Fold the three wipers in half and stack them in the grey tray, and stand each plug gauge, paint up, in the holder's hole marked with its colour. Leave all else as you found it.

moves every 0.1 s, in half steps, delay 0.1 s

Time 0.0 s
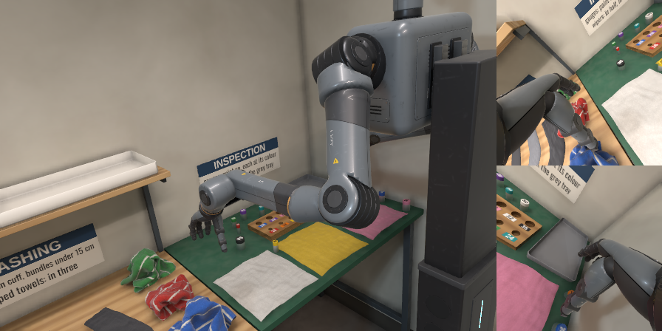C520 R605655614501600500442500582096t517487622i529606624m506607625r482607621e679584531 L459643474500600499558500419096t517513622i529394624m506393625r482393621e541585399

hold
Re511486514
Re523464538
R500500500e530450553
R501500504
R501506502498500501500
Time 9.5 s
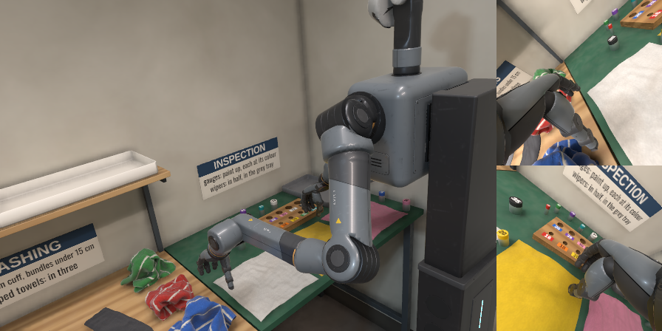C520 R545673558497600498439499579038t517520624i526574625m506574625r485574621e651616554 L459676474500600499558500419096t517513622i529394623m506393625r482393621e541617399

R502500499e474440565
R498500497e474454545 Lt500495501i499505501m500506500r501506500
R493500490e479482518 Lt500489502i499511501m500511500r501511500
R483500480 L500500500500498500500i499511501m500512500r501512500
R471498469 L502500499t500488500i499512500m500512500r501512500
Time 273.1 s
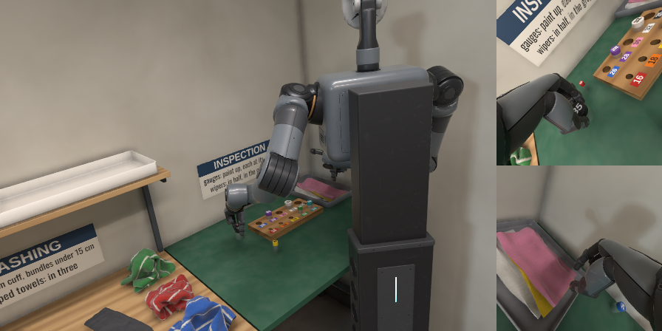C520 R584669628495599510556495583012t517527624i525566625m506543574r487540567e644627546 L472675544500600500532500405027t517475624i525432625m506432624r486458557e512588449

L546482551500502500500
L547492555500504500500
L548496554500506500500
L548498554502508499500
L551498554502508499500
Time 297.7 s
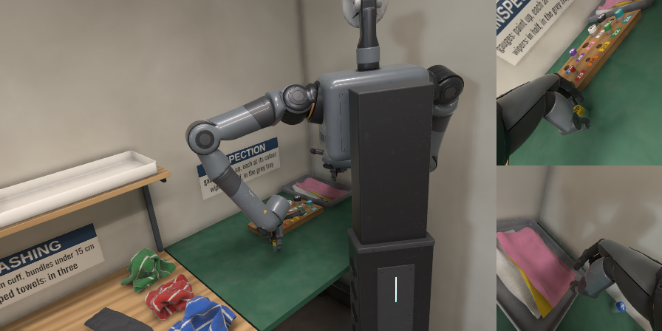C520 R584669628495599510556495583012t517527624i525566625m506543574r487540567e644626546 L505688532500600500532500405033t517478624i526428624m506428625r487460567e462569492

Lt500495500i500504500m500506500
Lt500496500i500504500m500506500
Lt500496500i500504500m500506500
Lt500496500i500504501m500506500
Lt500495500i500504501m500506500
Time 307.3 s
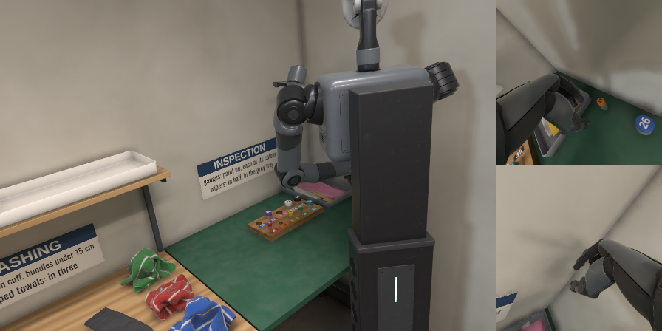C520 R547584658497592539519463591012t517527624i525566625m506543574r487540567e621585586 L605677619510600502521500402034t516478624i526428624m506428625r487460567e525626547

L532514513
L519510508
L508506504
L503504500
hold
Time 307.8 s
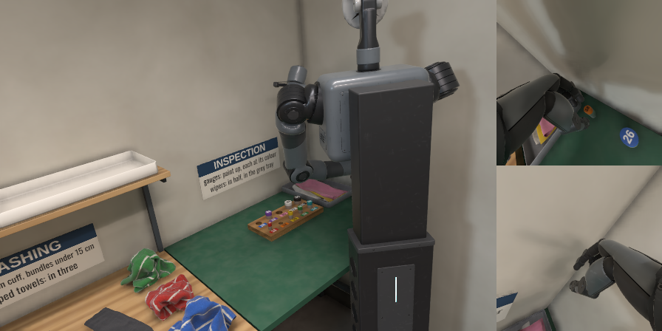C520 R547584658497592539519463591012t517527624i525566625m506543574r487540567e621585586 L611680622510599502521500402034t516478624i526428624m506428625r487460567e533624551

hold
hold
L501502502500498500500t501498500
L504504505t501493499i500502500m500503499r500500499
L508508507t500499500i500501500m500502500r500501500
L510512510t500497499r500500499
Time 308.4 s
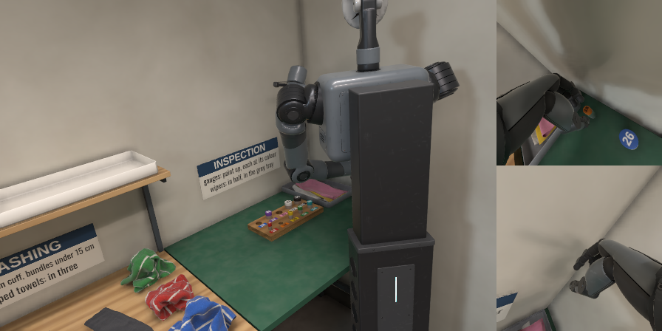C520 R547584658497592539519463591012t517527624i525566625m506543574r487540567e621585586 L612681622510599502522500402029t517474623i526428624m506429624r487460567e534624551

L510518510t500503500i500501500r500500501
L508522507t500502500
L504524502
L503520500
L500514500
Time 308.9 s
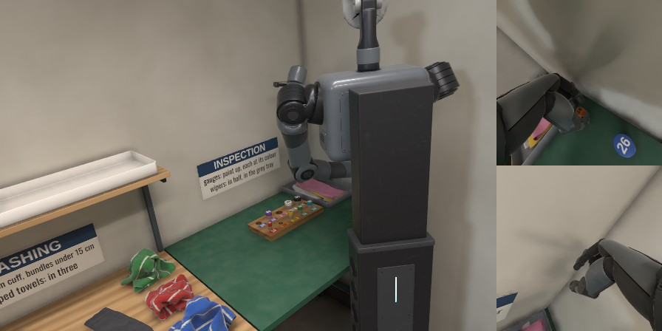C520 R547584658497592539519463591012t517527624i525566625m506543574r487540567e621585586 L614686624510599502522500402030t517476623i526430624m506430624r487460567e538623552

L500510500r500500499
hold
hold
Lt500498500i500502500m500503500
Lt500496500i500504500m500505500
Lm500505500
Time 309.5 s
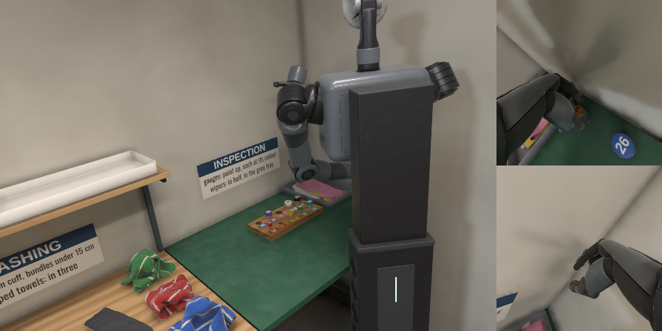C520 R547584658497592539519463591012t517527624i525566625m506543574r487540567e621585586 L614688624510599502522500402028t517475623i526431624m506431625r487460566e539623552

Lt500496500i500504500m500505500
Lt500497500i500504500m500505500
Lt500497500i500504500m500505500
Lt500497500i500504500m500505500
Lt500496500i500504500m500505500
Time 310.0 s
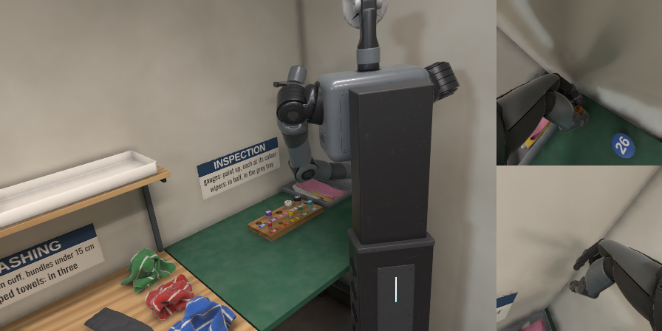C520 R547584658497592539519463591012t517527624i525566625m506543574r487540567e621585586 L614688624510599502522500402016t517470623i525437624m506439625r487460566e538623552

Lt500501500i500504500m500500499
Li500504500m500499499
Li500504500
Li500504500
Li500504500
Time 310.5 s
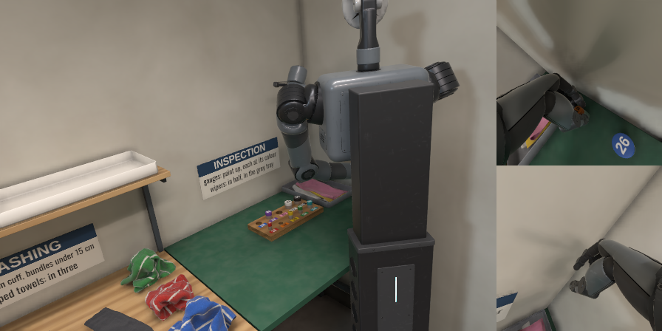C520 R547584658497592539519463591012t517527624i525566625m506543574r487540567e621585586 L614688624510599502522500402014t517471623i524442625m506439624r487460566e538623552

hold
Lt500494499i500502499m500502500
Lt501490498i500502499m500503499r500500497
hold
Lt501491497i500504498m500504498r500500497
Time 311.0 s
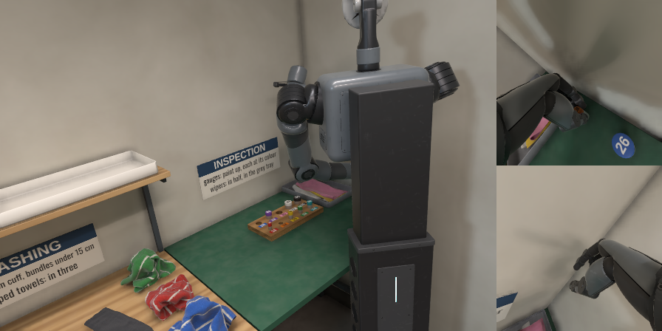C520 R547584658497592539519463591012t517527624i525566625m506543574r487540567e621585586 L614688624510599502522500402010t517469623i524445624m506440624r487460565e538623552

Lt501491498i500505498m500505498r500500497
Lt501491497m500506497r500500497
Lt501490497i500505498m500507497r500500497
L500498500r500500497
L500490500
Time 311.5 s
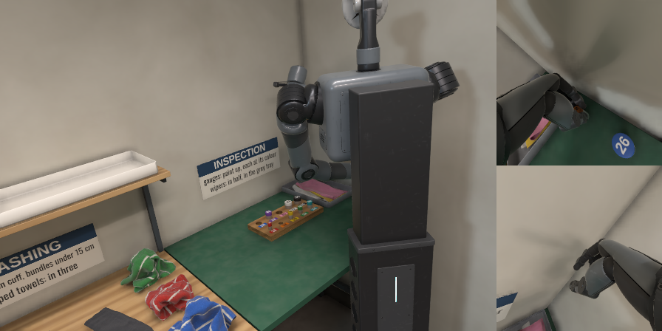C520 R547584658497592539519463591012t517527624i525566625m506543574r487540567e621585586 L614688624510599502522500402008t517467623i524446624m506440624r487460560e538623552

L499478498r500499498
L497462500
L493448498e482500506
L483436490t500488496i500505498m500507497r500499499e470502503
L467434483t501486496i500506498m500508497
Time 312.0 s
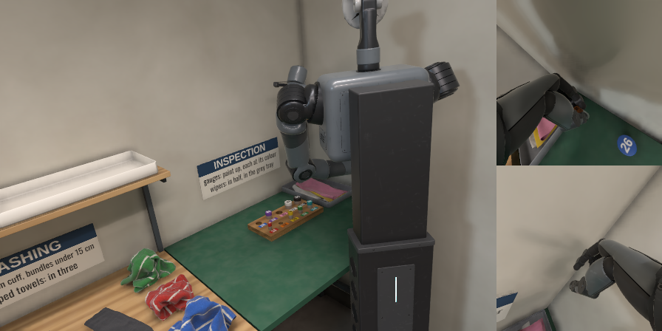C520 R547584658497592539519463591012t517527624i525566625m506543574r487540567e621585586 L613678624510599502522500402008t517467623i524446624m506440624r487459558e536623552

L446456471t501485495i499507498m500509496r500499499
L428482464r500499499
L420498460t501485495m500510496
L421500459e423504458
L421500459e423498458
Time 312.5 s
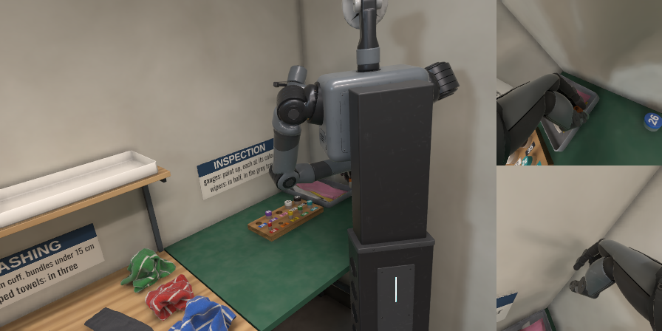C520 R547584658497592539518463591012t517527624i525566625m506543574r487540567e621585586 L596671615510599503522500402007t517467623i524447624m506440624r486457557e520626545

L421500459e425492454
L420500460e428488451
L420500460e428482451
L421500459e430478450
L421500459e431470449
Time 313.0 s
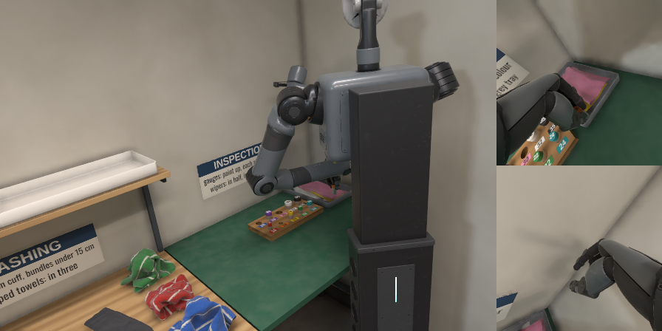C520 R547584658497592539518463591012t517527624i525566625m506543574r487540567e621585586 L574671604510599503522500402007t517467623i524447624m506440624r486457556e499623532

L421500459e433464448
L420498460499498498500e435458447
L423500461e436452448
L423500461e440442450
L421500459e443436451
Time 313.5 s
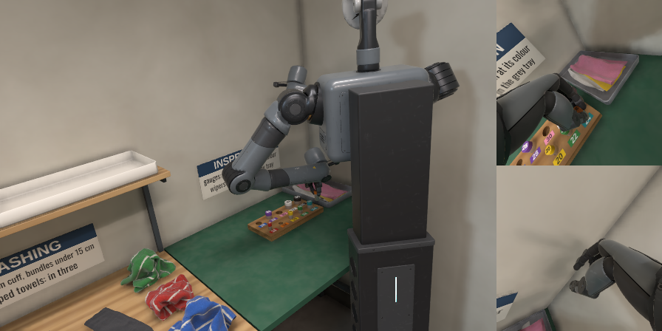C520 R547584658497592539518463591012t517527624i525566625m506543574r487540567e621585586 L553671593511599502522500403007t517467623i524447624m506440624r486457556e481613518

L421500459e447430453
L421500459e450422457
L423498461
L420500460
L420502460
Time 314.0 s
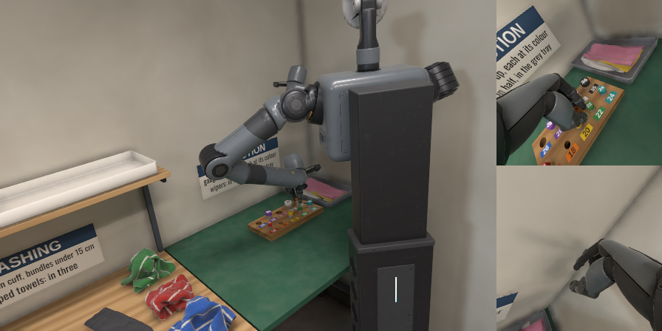C520 R547584658497592539518463591012t517527624i525566625m506543574r487540567e621585586 L532670582511599502522500402007t517467623i524447624m506440624r486457556e467593505

L423504461
L429510463m500511495e482424486
L451528475
L472542486
L487538492
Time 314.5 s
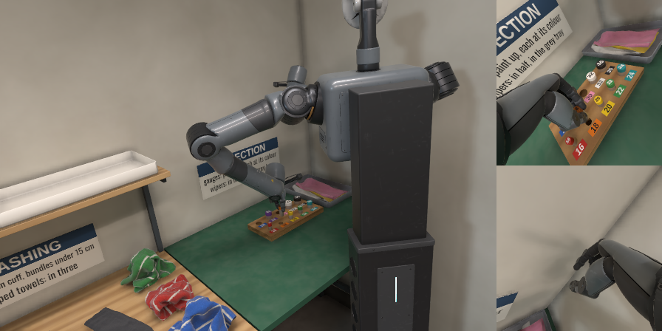C520 R546584658497592539518463591012t517527624i525566625m506543574r487540567e621585586 L515675573511599502522500402007t517467623i524447624m506440624r486457556e461574499

L494526495
L496512498
L499506498
L500502500
hold
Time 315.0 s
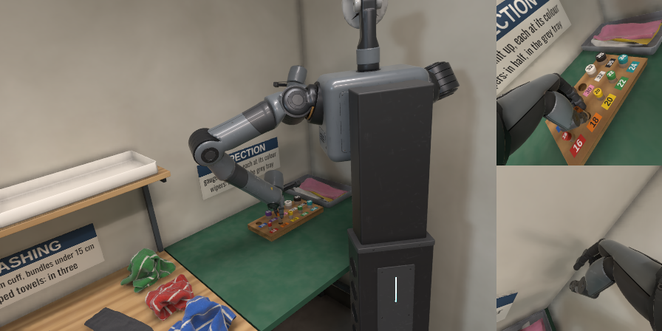C520 R547584658497592539519463591012t517527624i525566625m506543574r487540567e621585586 L513680572511599502522500402007t517467623i524447624m506440624r486457556e462578497

hold
hold
L503500500501500504500
L506502505504500512500
L508504507507500512500
L504506502503500508500
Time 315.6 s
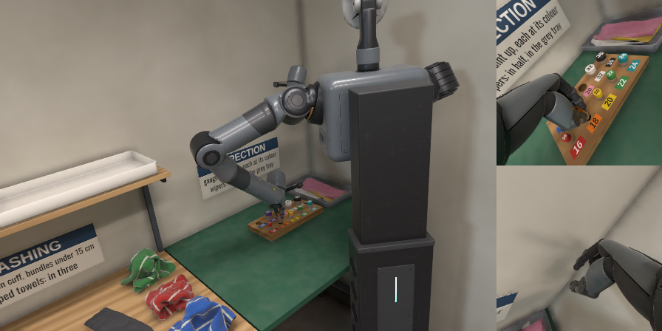C520 R547584658497592539519463591012t517527624i525566625m506543574r487540567e621585586 L513680573506600504522503402007t517467623i524447624m506440624r486457556e463580497

L502506499
L500506500
L500504500
L500504500
L500504500
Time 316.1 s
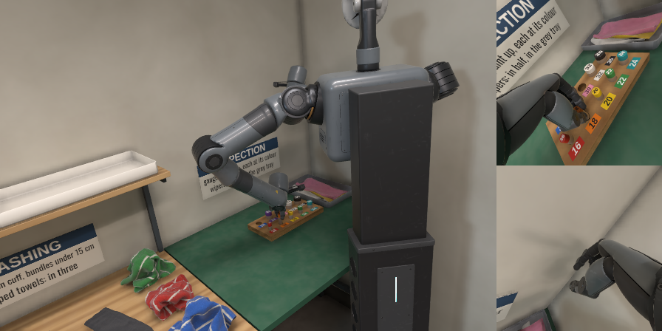C520 R546584658497592539518463591012t517527624i525566625m506543574r487540567e621585586 L514682573503600505522504403007t517467623i524447624m506440624r486457556e464583496

L502504499
L502506499
L500508500
L500508500i500505498m500511494
L500508500
